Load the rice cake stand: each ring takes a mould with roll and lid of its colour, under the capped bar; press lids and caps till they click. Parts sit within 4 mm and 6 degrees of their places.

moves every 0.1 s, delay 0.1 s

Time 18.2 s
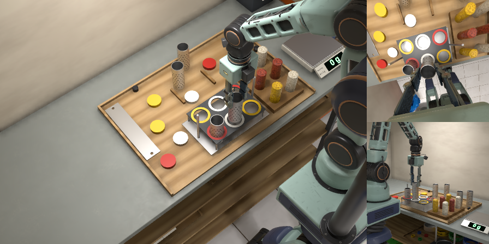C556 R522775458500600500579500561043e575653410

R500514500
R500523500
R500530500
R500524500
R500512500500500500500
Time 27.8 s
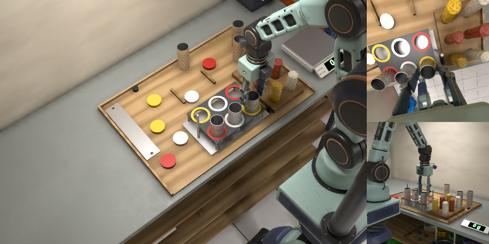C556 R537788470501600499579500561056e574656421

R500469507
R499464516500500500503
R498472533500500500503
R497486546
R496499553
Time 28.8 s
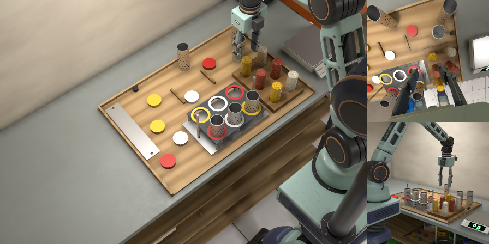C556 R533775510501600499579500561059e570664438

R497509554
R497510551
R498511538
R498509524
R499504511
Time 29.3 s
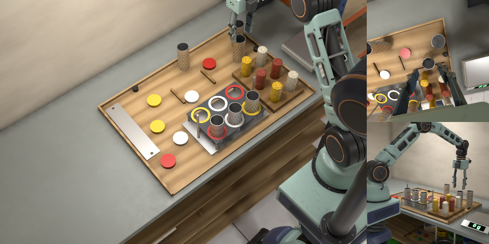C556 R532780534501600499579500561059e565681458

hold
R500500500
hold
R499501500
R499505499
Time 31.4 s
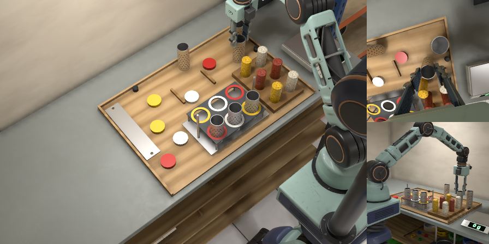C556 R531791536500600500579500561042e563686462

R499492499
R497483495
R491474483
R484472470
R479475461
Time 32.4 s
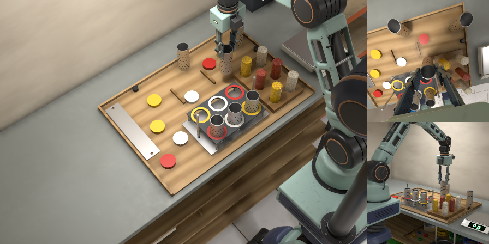C556 R516774507500600501579499561042e562669442

R475493453
R475494453
R475495454
R475497454
R475500454
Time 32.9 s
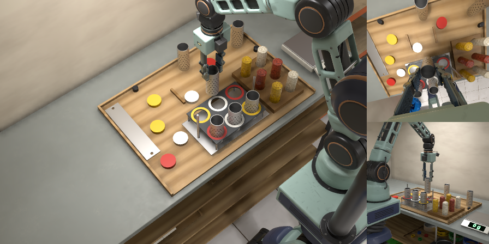C556 R503771481500600500579499561042e561662428

R477503457
R483507468
R490509482
R496506493
hold
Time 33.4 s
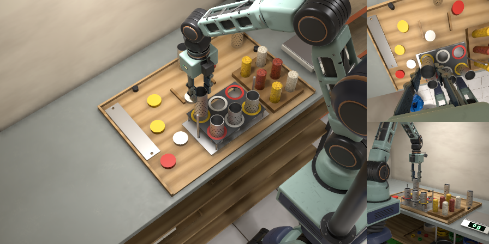C556 R494774464501600500579500561042e558661421

R500500500
hold
hold
R500502500
R500505500
R500509500
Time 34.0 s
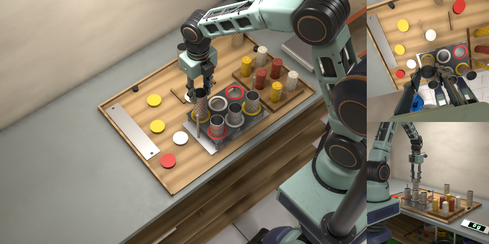C556 R494775463500600500579500561042e558661422

R500514500
R500524500
R500530500
R500524500
R500513500
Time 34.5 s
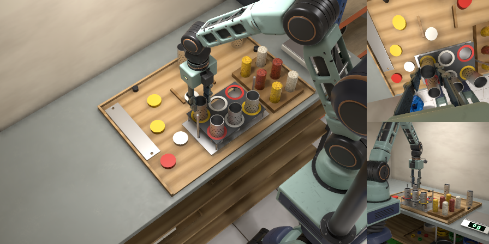C556 R494787463501600499579500561042e554664425

hold
hold
R500500500
hold
R500500500500500500514
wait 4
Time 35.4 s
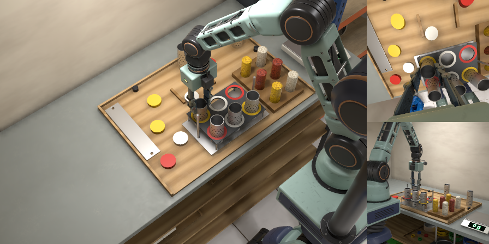C556 R494789463500600500579500561043e553665426

hold
hold
hold
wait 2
R500491500
R500482502
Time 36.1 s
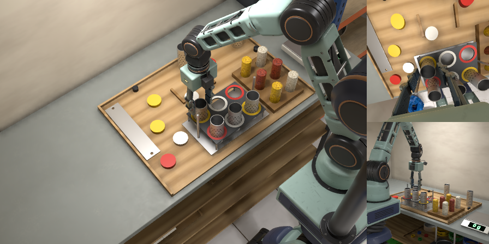C556 R494788463501600500579500561057e553665426

R498475509
R496473518500500500503
R493478534501500501503
R491487547502500501500
R490494553502500501500
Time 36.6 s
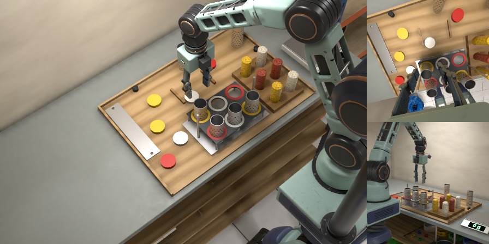C556 R492776474499600501579500561060e555664426

R490497554502500502500
R490499554503500502500
R490500554503500502500
R489502553503500502500
R490504553503500502500
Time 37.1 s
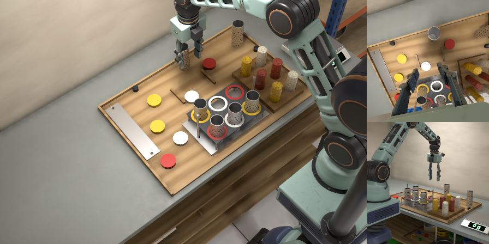C556 R486775504497600504579500561060e548675441

R490507553503500502500
R490510549503500502500
R493513535
R496513520502500501500
R498507508
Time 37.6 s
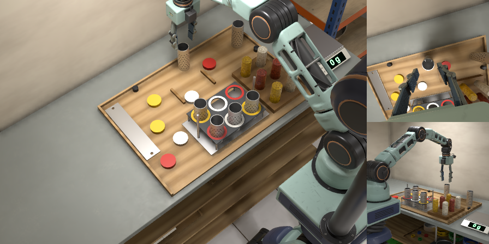C556 R481780527495600507579500561060e542694456

hold
R500500500
hold
R499501500
R499504500
R500510500
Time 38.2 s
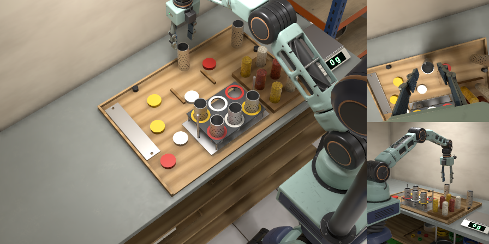C556 R481781528494599508579500561060e541696457

R500519500
R500524500
R500520500
R500510500
R500504500
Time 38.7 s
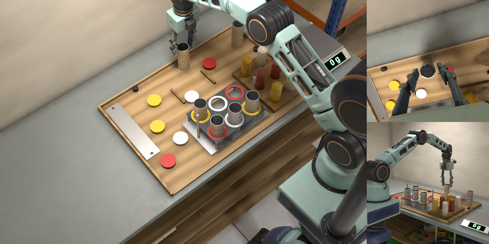C556 R480790529494599508579500561060e540699458

R500501500
hold
R500500500500500500475
hold
hold
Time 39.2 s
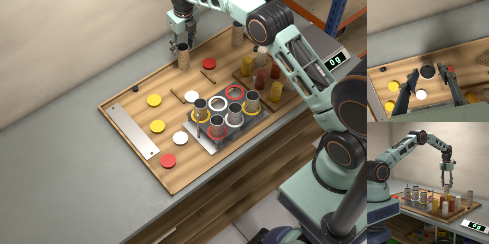C556 R480791528494599508579500561059e540699458

hold
hold
hold
hold
hold
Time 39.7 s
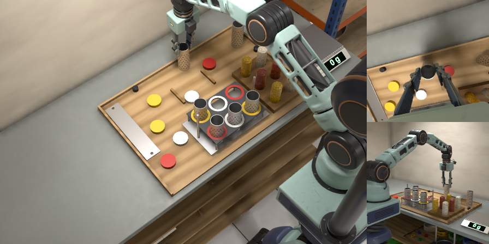C556 R480791528494599508579500561042e540699458

R502493496
R504485491
R511479478
R518479464
R523479456
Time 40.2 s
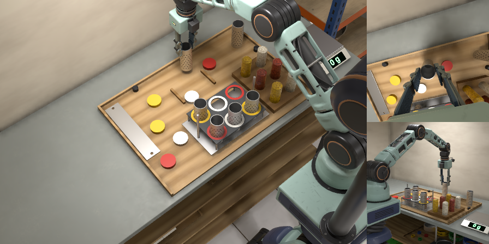C556 R484785522494599509579500561042e543691454

R524481454499500500500
R524484454
R524485454
R524485453
R524487453
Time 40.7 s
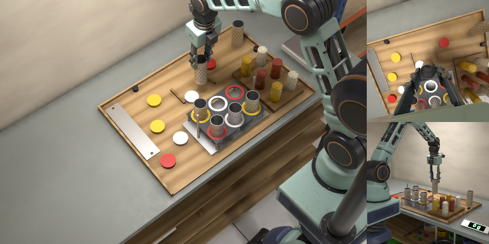C556 R497776497493599509579500561042e556668436

R524491454
R523495456
R517501467
R509507481
R503507492
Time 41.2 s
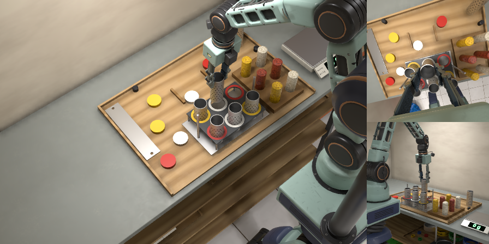C556 R509773476493599509579500561042e568657419

hold
hold
hold
R500503501
R501505501
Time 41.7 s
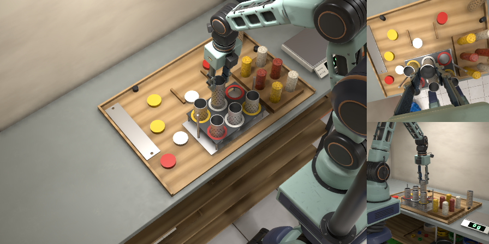C556 R509775475494599508579500561042e568657419

R501509500
R500514500
R500523500
R500530500
R500524500
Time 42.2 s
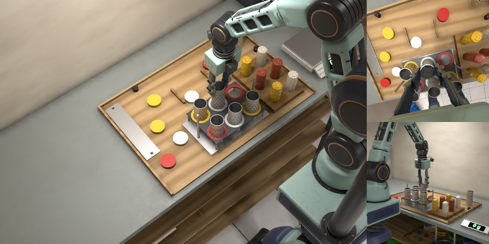C556 R510782475494599508579500561042e565659422

R500513500
R500504500
hold
hold
R500500500500500500514
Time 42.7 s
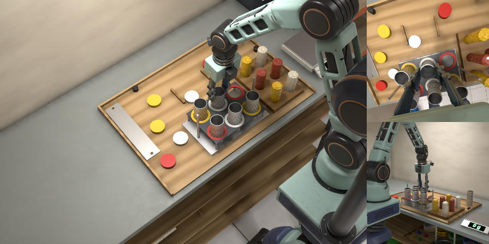C556 R509789475494599508579500561042e562660425

hold
hold
hold
hold
hold
R500492500
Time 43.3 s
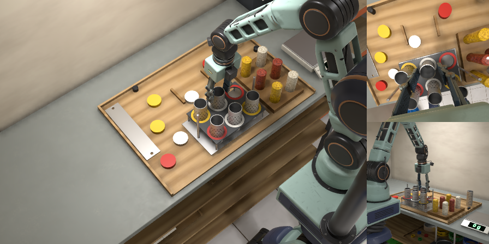C556 R509789475494599508579500561057e562660425

R500483501
R502476505
R504474513500500500503
R508480528499500499500
R512487542498500499500
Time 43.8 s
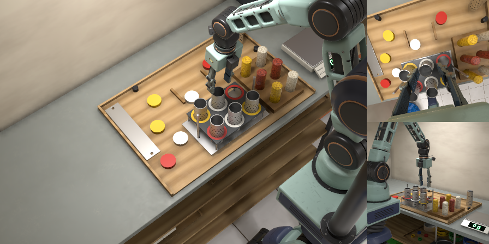C556 R510778479494599508579500561060e566658422

R514494548498500499500
R515498549499500499500
R514500548499500499500e499516532
R514501549499500499500
R515502549499500499500
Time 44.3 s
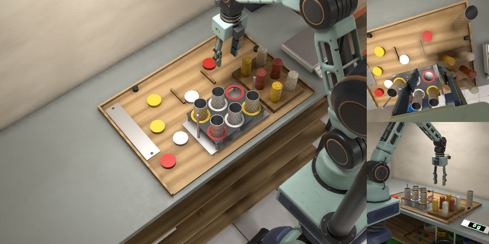C556 R518776505496600504579501561060e565665436

R514502548499500499500
R514503549499501498500
R514503549
R514503549499500499500
R514503549
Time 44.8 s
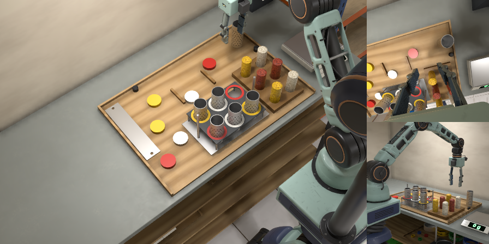C556 R525777532499600501579500561060e563678454

R514504549500500499500
R512505545500500499500
R509507532
R505510519
R501506508
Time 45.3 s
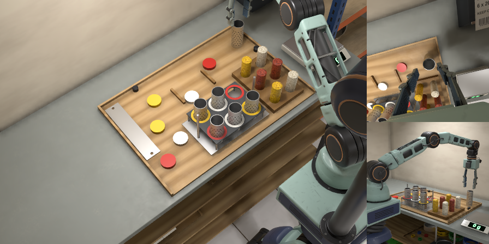C556 R531780554500600499579500561060e563702472

R500501503
hold
hold
R499505500
R499511501
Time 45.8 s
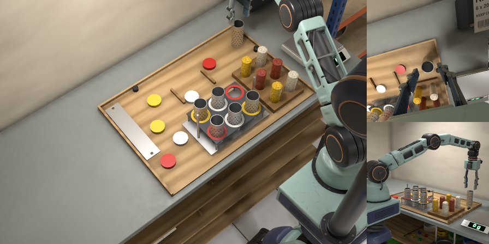C556 R531781555500600500579500561060e563704473

R500518501
R500522500
R500518500
R500509500
R500503500
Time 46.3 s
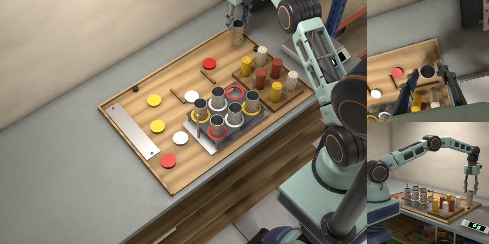C556 R531791556500600500579500561060e562707474

hold
hold
R500500500500500500475
hold
hold
hold
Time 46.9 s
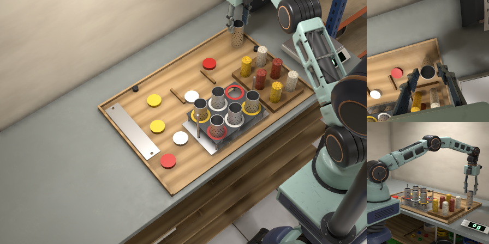C556 R531791555500600500579500561053e562707474

hold
hold
hold
hold
R500491500500500500490
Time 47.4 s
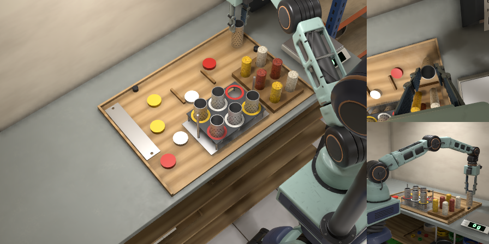C556 R531791556500600500579500561042e562707474

R500480498
R499464494
R498452488
R497451477
R496457466
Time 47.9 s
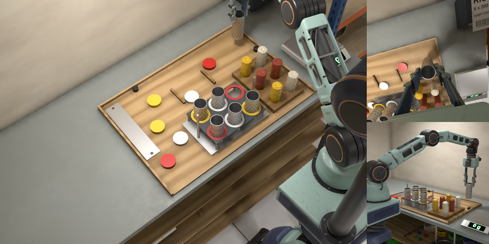C556 R531777553500600501579500561042e563699471

R495467457
R494476451
R494486448
R493493446
R493498445
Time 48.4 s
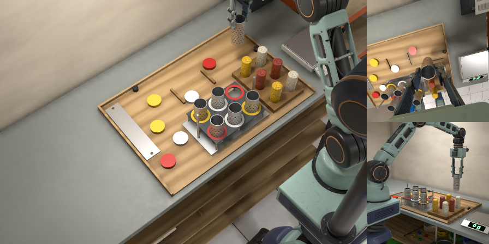C556 R529761530500600501579499561042e566674450

R493502444
R493506445
R493510447
R494518451
R495525458
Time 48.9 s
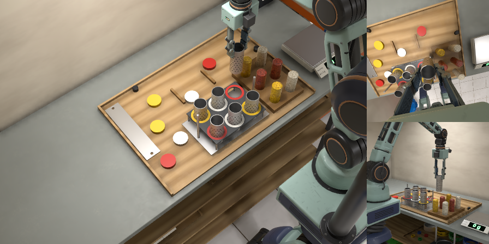C556 R525763500500600501579499561042e570660430

R497525473
R498521488
R500512497
R500504500499500500500
hold
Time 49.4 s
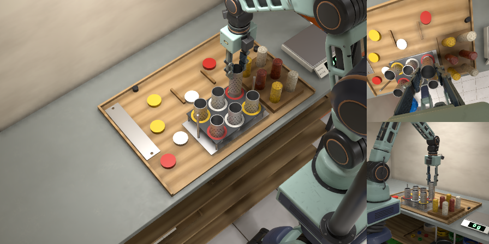C556 R524774487500600500579500561042e570659426

hold
R500502500
R500506499
R500510499
R499514500
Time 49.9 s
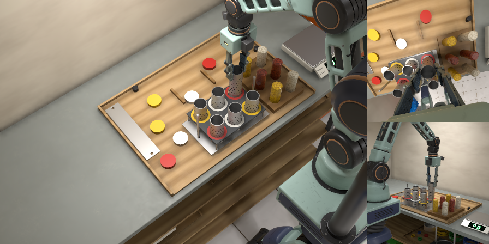C556 R524776487500600500579500561042e569659427

R500523500
R500530500
R500524500
R500513500
R500504500
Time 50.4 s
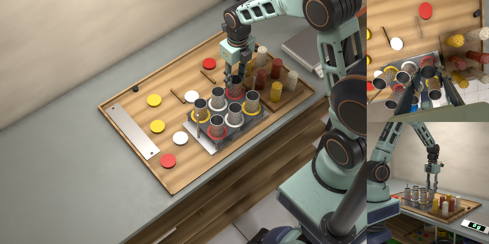C556 R524788487500600500579500561042e566663432

hold
hold
R500501500500500500514
hold
R500500500
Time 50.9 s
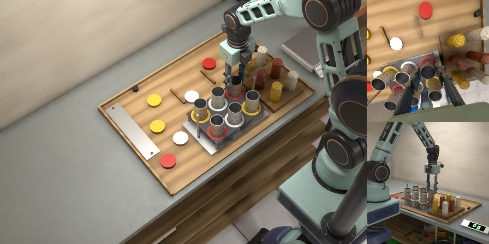C556 R524789487500600500579500561049e565663433

hold
hold
hold
R500493500
R501485501
R504479502
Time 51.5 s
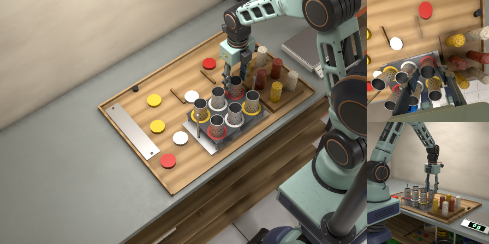C556 R524788487500600500579500561056e566662432

R510477505500500500493
R523480511
R534485517
R540489520
R539494520
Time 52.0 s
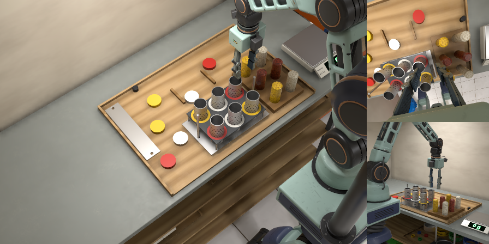C556 R533777491500600500579500561049e572659428

R531506516
R521518511
R512521506
R505517502
R501509500
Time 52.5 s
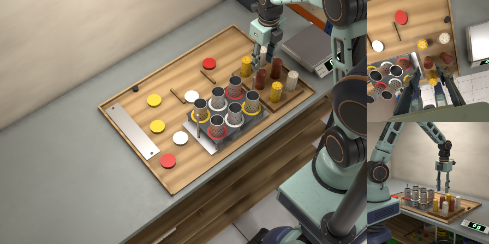C556 R547781499500600500579500561049e575661433

hold
R499500500
hold
R500501500
R500505500
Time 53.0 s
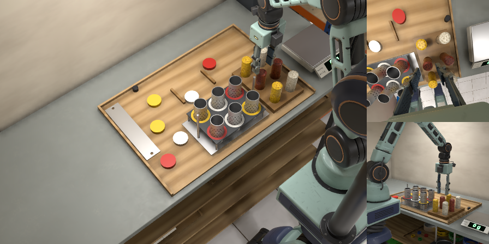C556 R548784499500600500579500561049e575661434

R500509500
R499512500
R500513500
R500510500
R500507500
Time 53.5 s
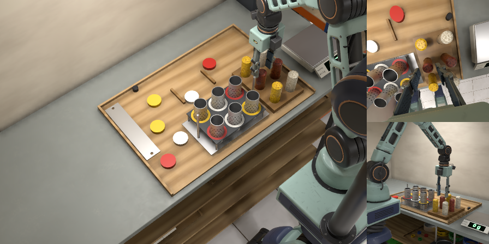C556 R547789499500600500579500561049e574663436

hold
hold
R500500500500500500483
hold
hold
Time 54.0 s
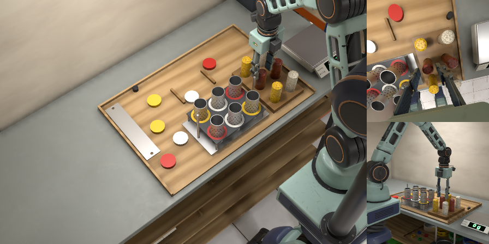C556 R548790499500600500579500561049e573663437

hold
hold
hold
R500493500
R500483500
R500473500
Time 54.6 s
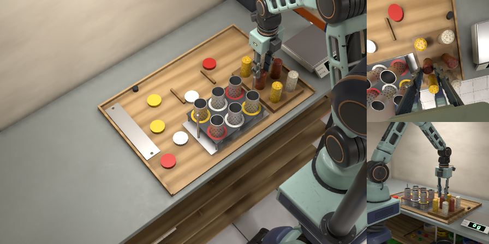C556 R547789499500600500579500561034e573663437

R500465500
R498456498
R496449495
R493447491
R489450487
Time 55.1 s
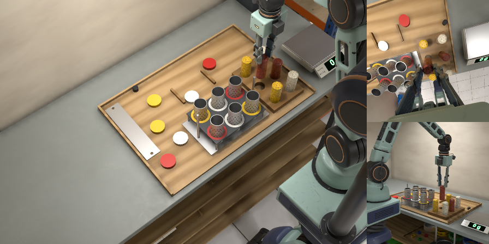C556 R547771499500600500579500561034e577657426

R482459479
R477472471
R471487464
R467499459
R466506459
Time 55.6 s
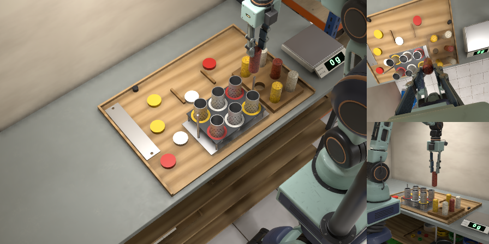C556 R536750485500600500579500561034e580653413

R466507458
R465507457499500500500
R465507457
R466508458
R469509460
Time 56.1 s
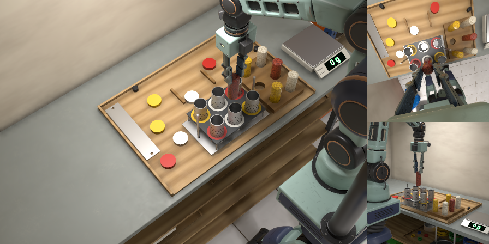C556 R520753463501600500579499561034e579652406

R476509471
R484508482
R493504492
R498501497
hold
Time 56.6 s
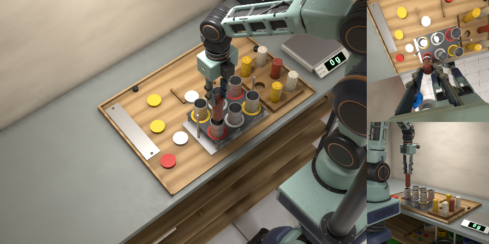C556 R507757447501600500579499561034e576653406

hold
R500502500
R501505500
R501507500
R500507500
